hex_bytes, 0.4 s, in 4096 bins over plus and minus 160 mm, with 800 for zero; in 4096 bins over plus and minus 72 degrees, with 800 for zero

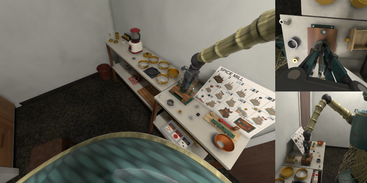R 379 603 569, 0 100 0, 92 0 40, 14. Camera 730, 0 77 64, 100 0 0

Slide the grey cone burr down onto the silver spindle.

802803912800800800FFF
